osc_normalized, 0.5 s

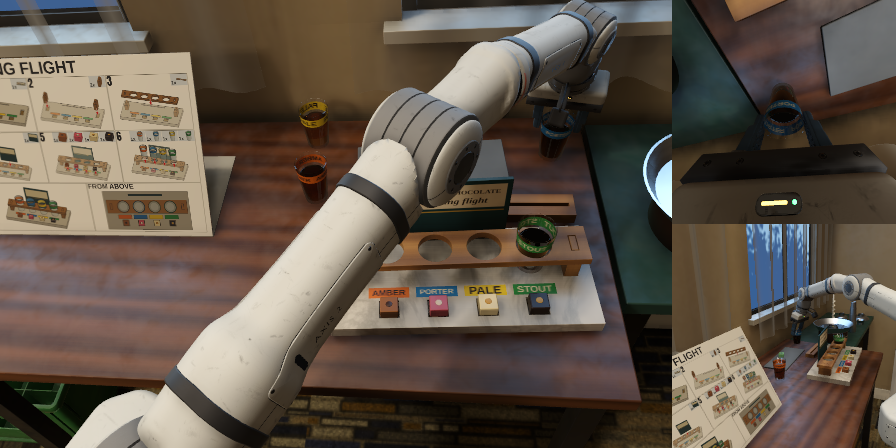R 855 -153 73, 28 5 -96, -17 98 0, 53. Base. Camera 31 -256 789, 52 37 -77, 47 -88 -10

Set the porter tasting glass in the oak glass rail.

[-0.267, 0.067, 0.404, 0.000, 0.001, -0.080, 0.19, 0.000, 0.000, 0.000]
